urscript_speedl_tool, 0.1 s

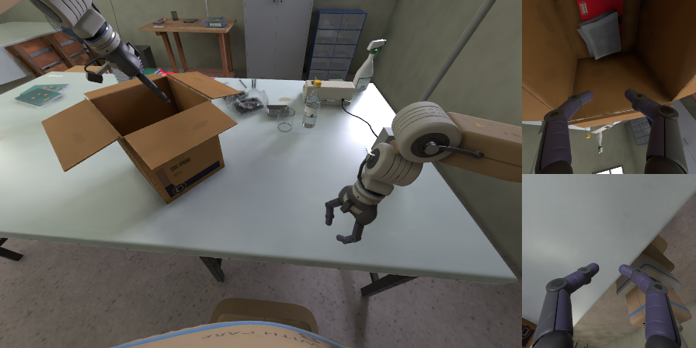R 200 473 223, -16 98 -6, 39 0 -92, 29, tips 0 -23 146, 0 23 146. L -290 245 526, 23 90 38, -68 -14 72, 47, tips 0 32 146, 0 -32 146. Head 5 48. Camera 1302, 0 75 67, 100 0 0

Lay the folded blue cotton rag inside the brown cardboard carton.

speedl(in_tool([0.000, 0.000, 0.000, 0.00, 0.00, 0.00]), a=5) # right
rq_move(196) # right
set_thumb([0.000, 0.000, 0.000]) # right
set_index([0.000, 0.000, 0.000]) # right
speedl(in_tool([-0.080, -0.004, -0.185, -0.05, -0.19, 0.06]), a=5) # left
rq_move(160) # left
set_thumb([0.000, 0.000, 0.000]) # left
set_index([0.000, 0.000, 0.000]) # left
set_head([0.00, 0.00])
